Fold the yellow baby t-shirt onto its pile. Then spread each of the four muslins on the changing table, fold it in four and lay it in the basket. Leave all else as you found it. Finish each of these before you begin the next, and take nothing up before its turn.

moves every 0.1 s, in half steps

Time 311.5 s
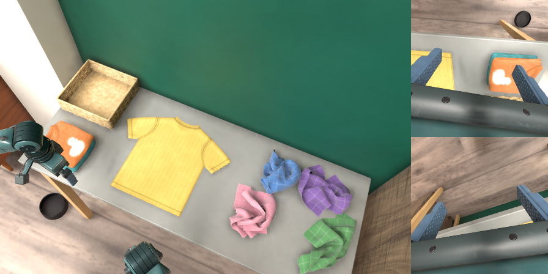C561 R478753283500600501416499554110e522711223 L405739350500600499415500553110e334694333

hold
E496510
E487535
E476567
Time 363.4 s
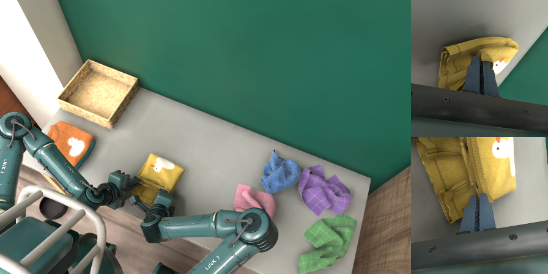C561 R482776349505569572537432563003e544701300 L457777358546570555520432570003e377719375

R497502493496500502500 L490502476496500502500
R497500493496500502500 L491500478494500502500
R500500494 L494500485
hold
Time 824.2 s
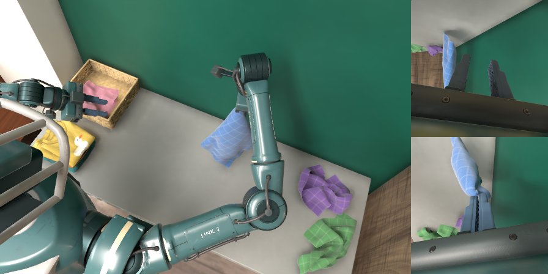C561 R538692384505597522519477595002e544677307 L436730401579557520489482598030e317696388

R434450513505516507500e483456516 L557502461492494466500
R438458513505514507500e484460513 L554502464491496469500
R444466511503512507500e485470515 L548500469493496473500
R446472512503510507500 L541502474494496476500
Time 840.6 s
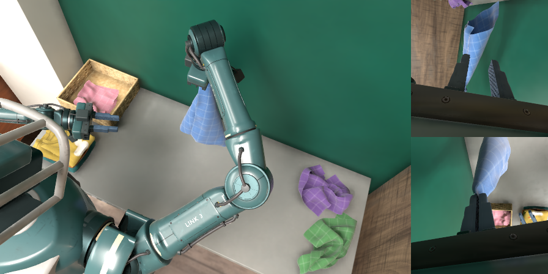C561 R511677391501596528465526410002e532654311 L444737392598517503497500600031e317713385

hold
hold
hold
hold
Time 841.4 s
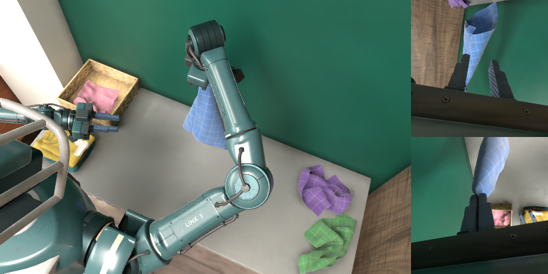C561 R511677391501596528465526410002e532654311 L444737392598517503497500600031e317713385

hold
hold
hold
hold
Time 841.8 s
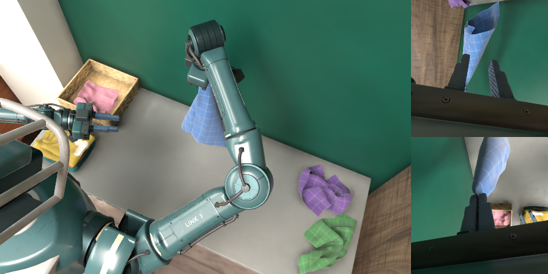C561 R511677391501596528465526410002e532654311 L444737392598517503497500600031e317713385

hold
hold
hold
hold
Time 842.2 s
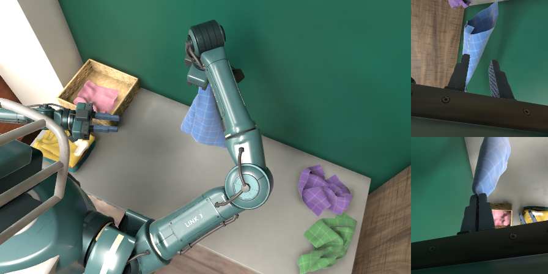C561 R511677391501596528465526410002e532654311 L444737392598517503497500600031e317713385

hold
hold
hold
hold
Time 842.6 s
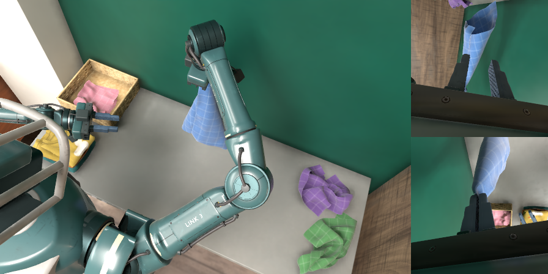C561 R511677391501596528465526410002e532654311 L444737392598517503497500600031e317713385

hold
hold
hold
hold
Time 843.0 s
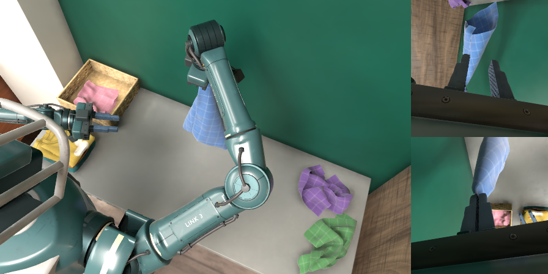C561 R511677391501596528465526410002e532654311 L444737392598517503497500600031e317713385

hold
hold
hold
hold
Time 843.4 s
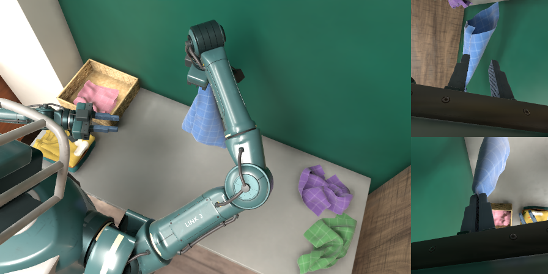C561 R511677391501596528465526410002e532654311 L444737392598517503497500600031e317713385

hold
R500490500 L524504501501506497500
R500480500 L548508501499512494503
R501478502 L559510501499512494500
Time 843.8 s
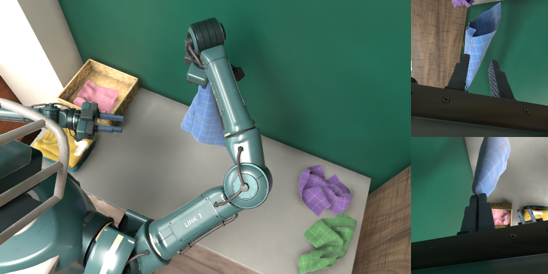C561 R511675391501596528465526410002e532653311 L449738392599515499501500600031e322715388

R501478502 L558512499499512494504
R500478500 L558510497499512494500
R500482500 L556510498499510494500
R500484500 L556508498499510494500
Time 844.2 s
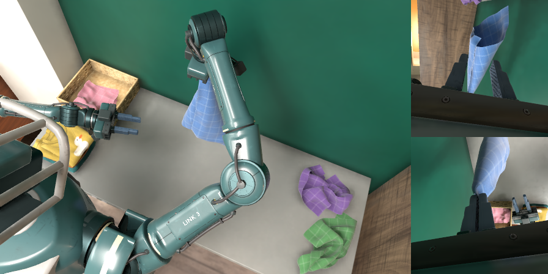C561 R511670391501596528465526410002e530652312 L462741392599510490510500600035e335718395

R500486500 L557508495499510494503
R500490500 L557506495499510494500
L557506495499508494500
R500498500 L556506494498508494500
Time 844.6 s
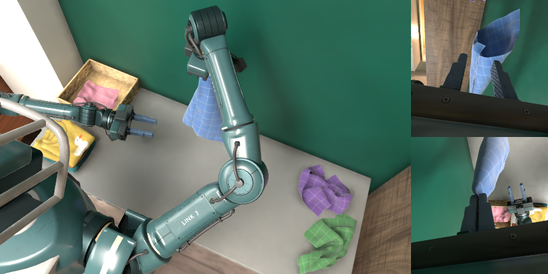C561 R511668391501596528465526410002e529651313 L474742391598505483517500598038e348721398

L557506491498508494500
L558506493499508494500
L557506491500508496503
L557504491498506496500
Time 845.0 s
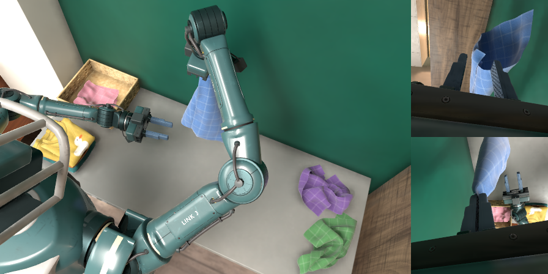C561 R511668391501596528465526410002e529651313 L487744390597501476524500597041e362723400

L557504491498506494500
L556506489498506494500
L558504488498506496500
L557504487498506496500
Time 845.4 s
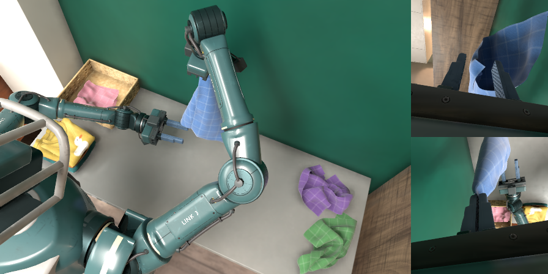C561 R511668391501596528465526410002e529651313 L500745387596497471529500596041e376725398

L554502488498506496500
L534502492
hold
hold
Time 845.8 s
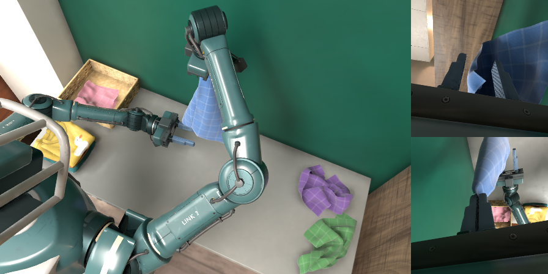C561 R511668391501596528465526410002e529651313 L507745386595495469531500595041e384726396

hold
hold
L502498499
L507488497501500497500
L513474495500500496500
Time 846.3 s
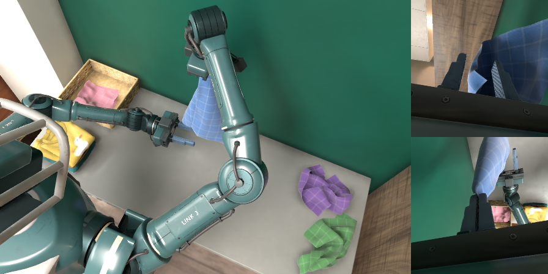C561 R511668391501596528465526410002e529651313 L508744385595494469531500595041e385726396

L516470496498500496500
L516474496498500496500
L512480497
L507486497499500498500
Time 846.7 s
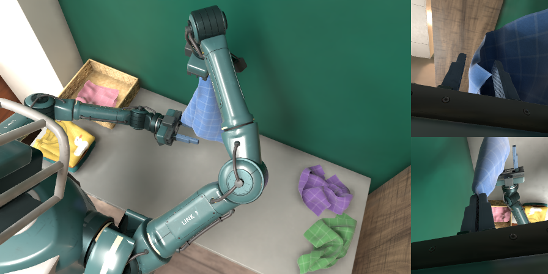C561 R511668391501596528465526410002e529651313 L511738385595492469531500595041e387724396

hold
hold
hold
hold
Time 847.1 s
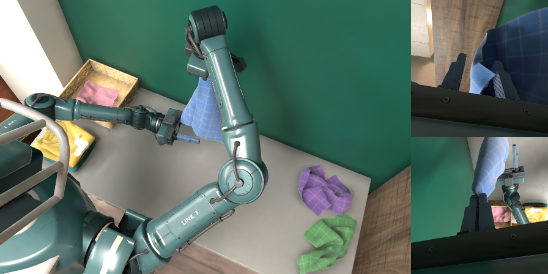C561 R511668391501596528465526410002e529651313 L511737384595491469531500595041e387724396

L498500501500500500492
hold
L496500500500500500484
L496500500
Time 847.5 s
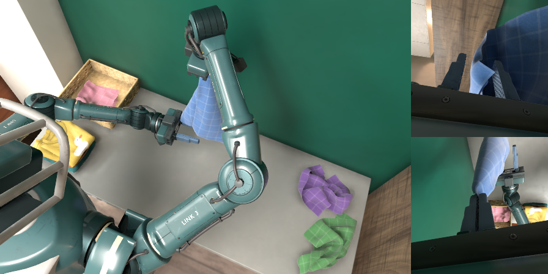C561 R511668391501596528465526410002e529651313 L511737384595491469531500595041e387724396

L496500500500500500475
L496500500
L494500501500500500478
L494500501
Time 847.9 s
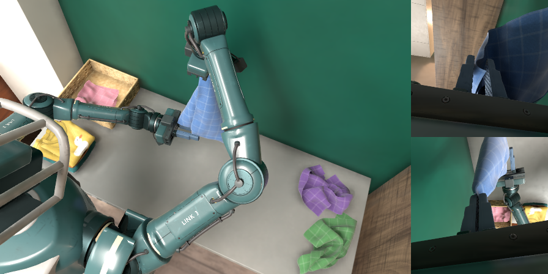C561 R511668391501596528465526410002e529651313 L510737384595491469531500595013e386724397

L494500501500500500494
L496500502500500500497
L496500502
hold
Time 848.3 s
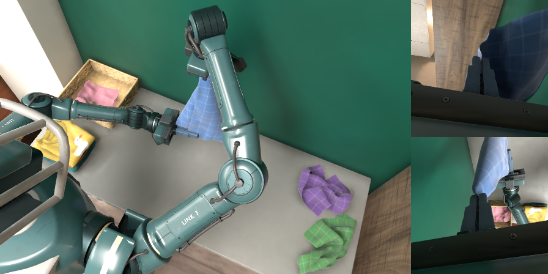C561 R511668391501596528465526410002e529651313 L509737385595491469531500595002e384724397

hold
L499500498
hold
hold
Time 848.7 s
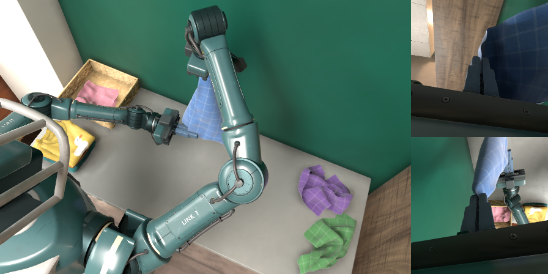C561 R511668391501596528465526410002e529651313 L509737384595491469531500595002e384725397

hold
hold
hold
hold
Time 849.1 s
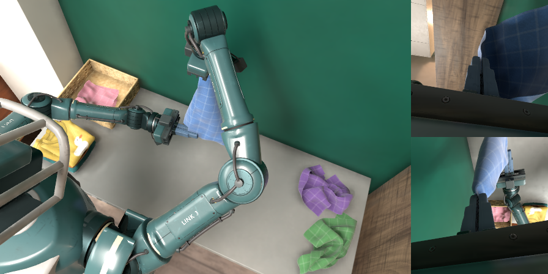C561 R511668391501596528465526410002e529651313 L509737384595491469531500595002e384725397

hold
hold
hold
hold
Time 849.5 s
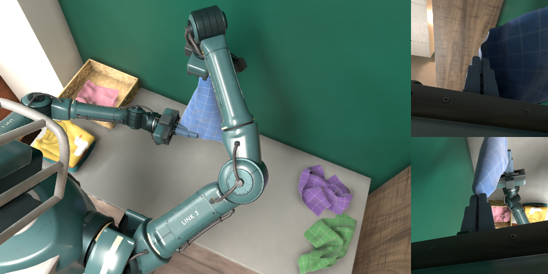C561 R511668391501596528465526410002e529651313 L509737384595491469531500595002e384725397

hold
hold
hold
hold
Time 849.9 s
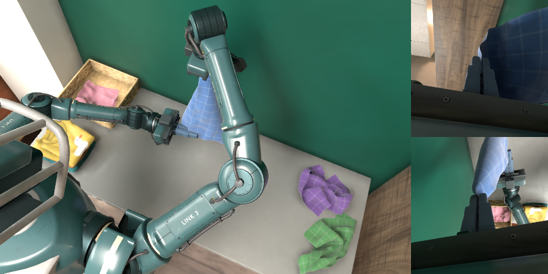C561 R511668391501596528465526410002e529651313 L509737384595491469531500595002e384725397

hold
hold
hold
hold
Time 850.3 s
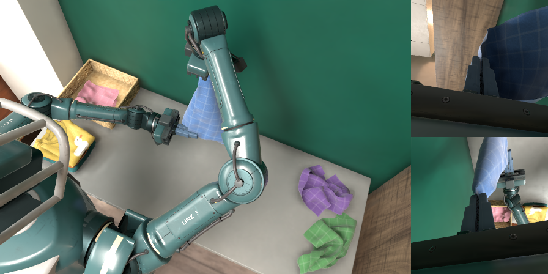C561 R511668391501596528465526410002e529651313 L509737384595491469531500595002e384725397

hold
hold
hold
hold
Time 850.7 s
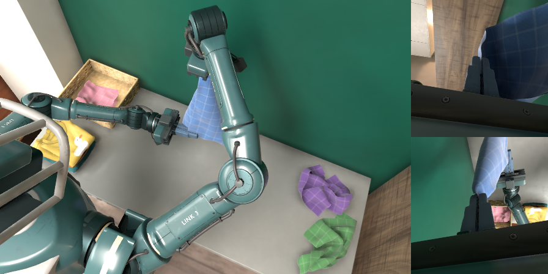C561 R511668391501596528465526410002e529651313 L509737384595491469531500595002e384725397

hold
hold
hold
hold
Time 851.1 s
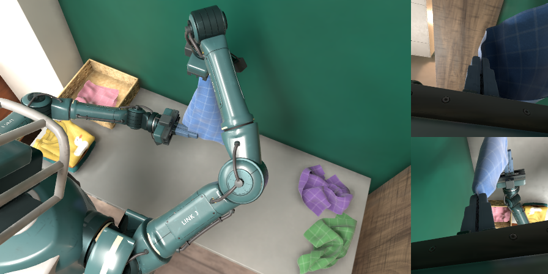C561 R511668391501596528465526410002e529651313 L509737384595491469531500595002e384725397

hold
hold
hold
hold
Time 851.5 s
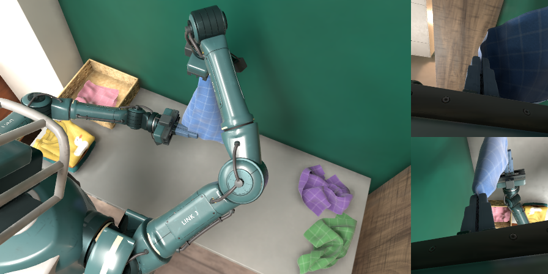C561 R511668391501596528465526410002e529651313 L509737384595491469531500595002e384725397

hold
hold
hold
hold
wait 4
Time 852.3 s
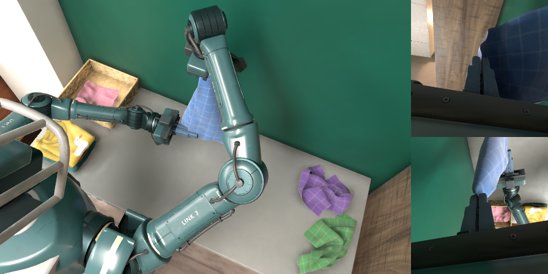C561 R511668391501596528465526410002e529651313 L509737384595491469531500595002e384725397

hold
hold
hold
hold
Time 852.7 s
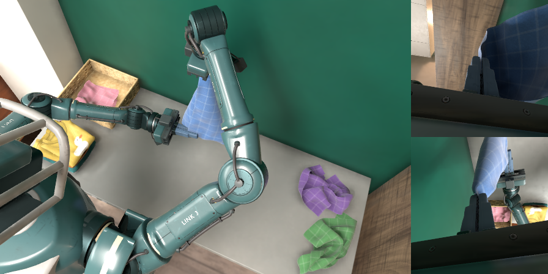C561 R511668391501596528465526410002e529651313 L509737384595491469531500595002e384725397

hold
hold
hold
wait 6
R506500493496500502500 L485494511508498509500
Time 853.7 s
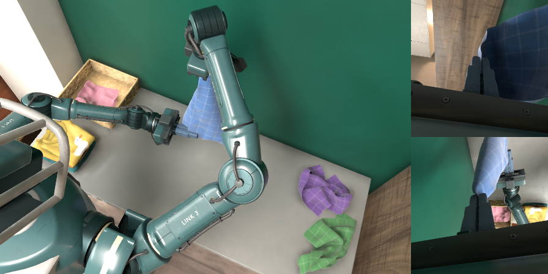C561 R511668391501596528465526410002e529651313 L508738384595492469531500595002e384725397

R512500486493500503500 L471488523515498520500
R513500486491500504500 L464484528518498523500
R513502486491500504500 L465486526516498523500
R512502488493500503500 L463484526517498525500
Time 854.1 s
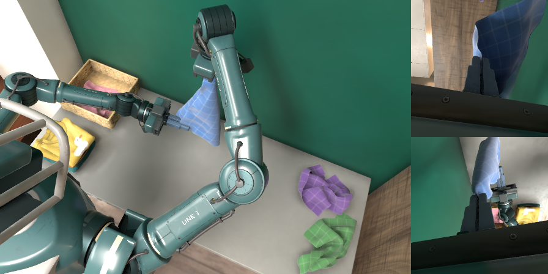C561 R514668388498598522465519408002e530651313 L501734390595512471530493595002e377709403

R511502491494500502500 L463482526517498525500
R508502494494500502500 L462480527515498526500
R507502497 L462482527514496527500
R506504498 L460480528514496527500
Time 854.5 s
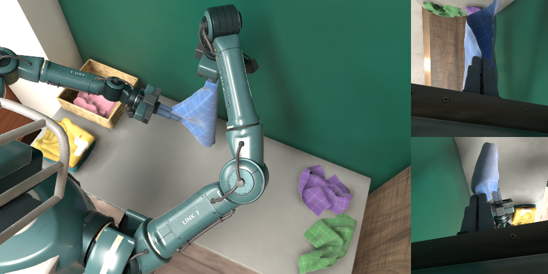C561 R515669387496598519465516408002e530651313 L492730396591534476529488595002e373685405

R504506500 L457478527513498529500
R503508503 L455474528512498529500
R504510505501500497500 L453474528514496529500
R506512508 L452474529515496531500
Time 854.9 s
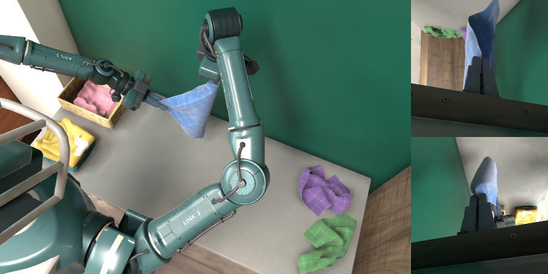C561 R516671388497598519465517408002e530652313 L482724403582554483530485594002e373660398

R506514508502500499500 L452472529513498531500
R507516510504500498500 L453468528513498529500
R507516510 L455470528512496529500e513434444
R504518509501500497500 L459470526513496529500e510448452
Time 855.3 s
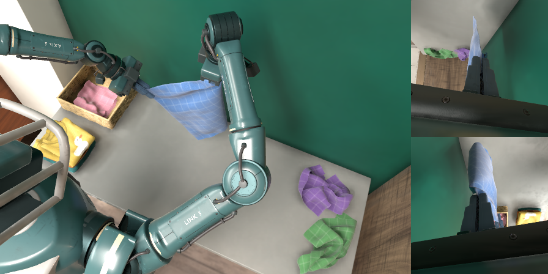C561 R518674390498598521465519408002e531654313 L472717409569572490531483594002e376642385

R504520509 L463470526513498529500e508464462
R504522509 L467470525513498529500e506472469
R502524510502500499500 L469470524512496528500e507478475
R500526511 L471470523512496528500e510482476
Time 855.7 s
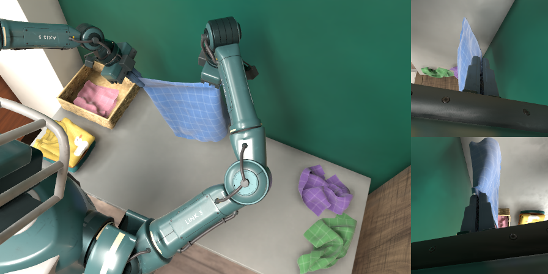C561 R518679392499598522466520408002e532656313 L464710414552585499532482593002e377635378

R500530511 L473470522512498528500e514484477
R499534513501502497500 L475468524514498527500e517486478
R497538514 L475468524514496527500e518490481
R495540515 L476468521512496528500e521496487
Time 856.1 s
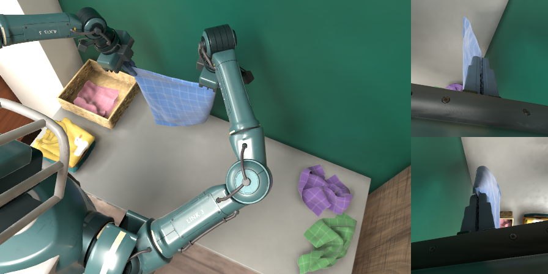C561 R518687395501598522465521409002e533658314 L459703419534594508534480592002e380632374

R495542515 L479466522512496528500e522498491
R495544515 L483468520512498528500e524502494
R495542513501500497500 L484470520511498526500e524504496
R497528508 L490482513507498517500e516504497
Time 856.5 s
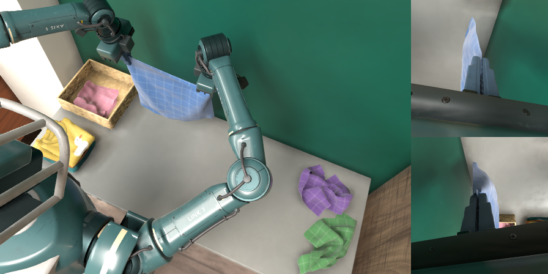C561 R516696398501597522466521409002e534661316 L455696423515597516536479591002e385632372

L495494504
hold
hold
R504500498
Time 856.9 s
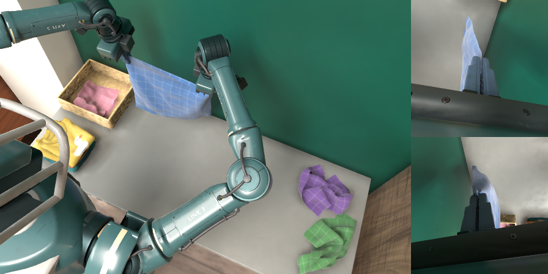C561 R516696399501597523465522409002e534662316 L455696423514598517536479591002e386633372

hold
hold
hold
hold
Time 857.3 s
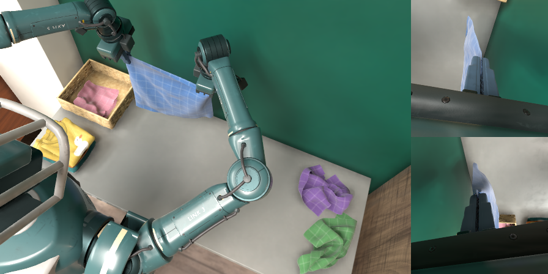C561 R516696399501597523465522409002e534662316 L455696423514598517536479591002e386633372

hold
hold
hold
hold
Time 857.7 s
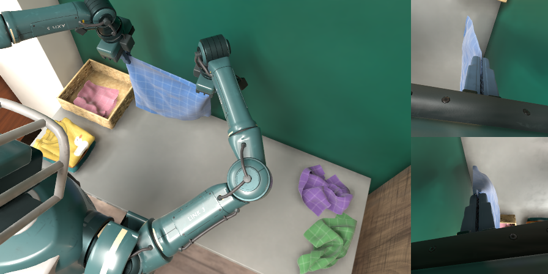C561 R516696399501597523465522409002e534662316 L455696423514598517536479591002e386633372

hold
hold
hold
hold
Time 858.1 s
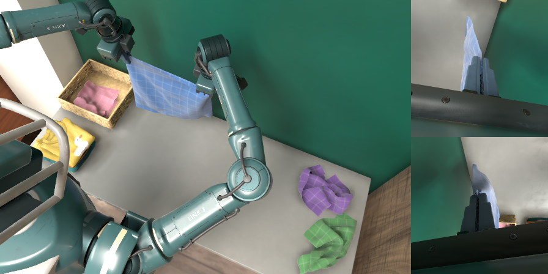C561 R516696399501597523465522409002e534662316 L455696423514598517536479591002e386633372

hold
hold
hold
hold
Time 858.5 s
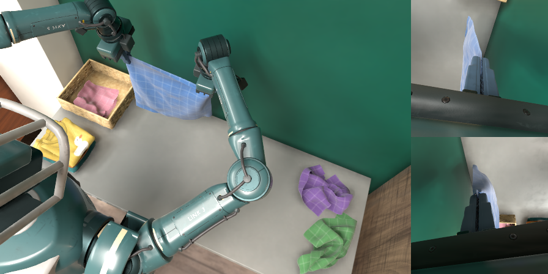C561 R516696399501597523465522409002e534662316 L455696423514598517536479591002e386633372

hold
hold
hold
hold
hold
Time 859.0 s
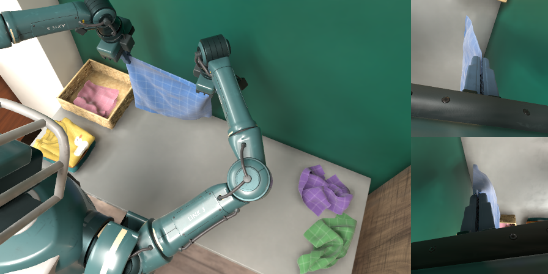C561 R516696399501597523465522409002e534662316 L455696423514598517536479591002e386633372

hold
hold
hold
hold
Le488506514
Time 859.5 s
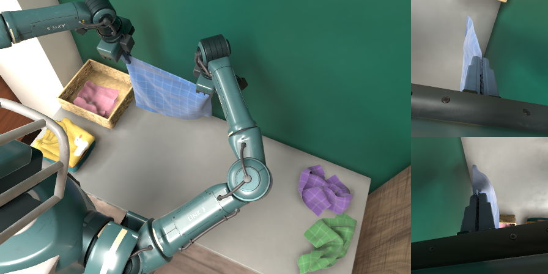C561 R516696399501597523465522409002e534662316 L455696423514598517536479591002e386633372

Le477516532
L498502501e471524540
Le472530542
Le476532541
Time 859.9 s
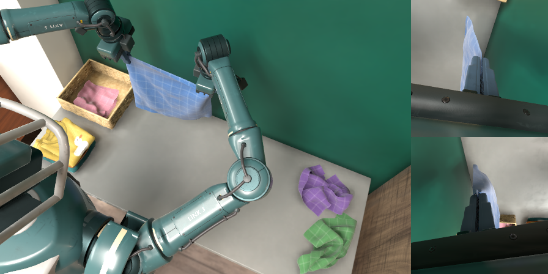C561 R516696399501597523465522409002e534662316 L455696423514598517536479591002e381637380

Le478534540
Le480538539
L500500500e483542537
Le487544536
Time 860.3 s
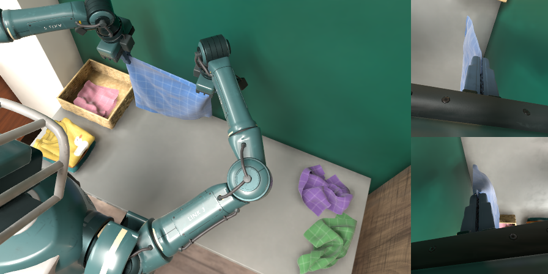C561 R516696399501597523465522409002e534662316 L455696423514598517536479591002e378645388

Le489546535
Le492548532
Le495550530
R506504508 L503508512e505550526
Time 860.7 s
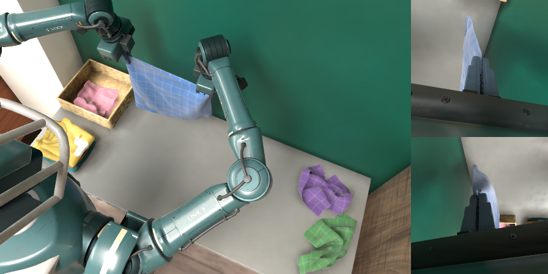C561 R516696399501597523465522409002e534662316 L455696423514598517536479591002e377655395

R514518542 L512532543
R521532569 L521556569
R520536574498500496500 L521564576501500502500
R517534560498500496500 L517558560e534544509
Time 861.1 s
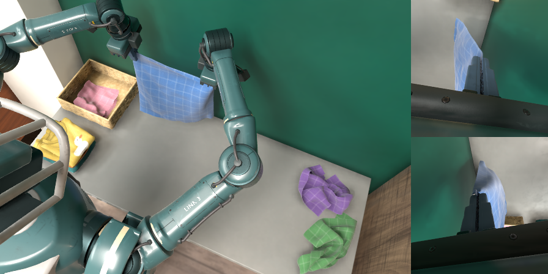C561 R519702410502598521466521408002e530664326 L458706436513598516536480591002e383664398

R511530541 L513548540
R506528525 L508542523
R503524507501500497500 L502534506
R497522493 L497528493504500498500
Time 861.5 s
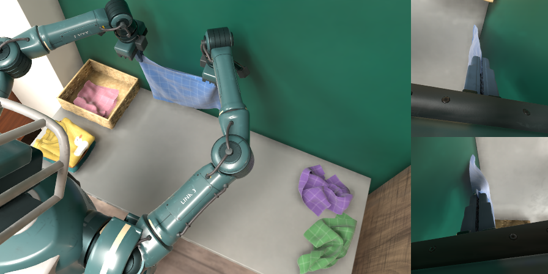C561 R521708417503598521466521408002e527667331 L460715441513598517536480591002e386671399

R492522482504500498500 L493522483
R492522475 L490520476504500498500
R490522472504502498500 L488522472504500498500
R488524471 L488524472504500498500
